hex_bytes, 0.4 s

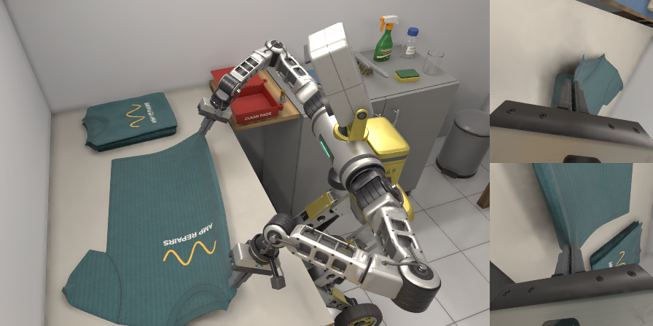R -159 872 1117, -49 86 -10, -85 -50 -18, 4. L -30 871 506, -49 86 -10, -85 -50 -18, 4. Base. Camera 1748, -1 68 73, 100 1 0

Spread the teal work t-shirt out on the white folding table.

7FF56F8C8800800800F428045688CB800800800F24800800800
